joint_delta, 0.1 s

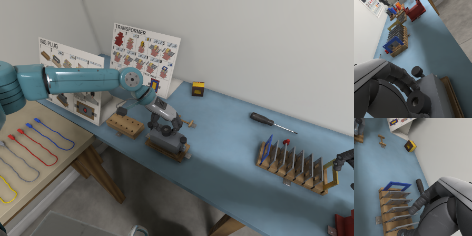R joints 78 94 -83 130 80 -46 9, 380 -337 192, 1 0 -100, 87 50 1, 18, tips 15 24 124, 15 70 125, 7 43 74. L joints 85 47 -100 94 111 -47 -51, 463 155 108, 0 1 -100, -9 100 1, 40, tips 15 -19 124, 24 -75 126, 7 -75 125. Torso joints 382. Base. Head 15 48. Camera 120 21 577, 65 17 -74, 26 -97 0

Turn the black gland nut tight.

R500500500500499500501501t500501500i500499500m500500500 L563528402594334632826501t500501500i500500500m500500500 B500500500
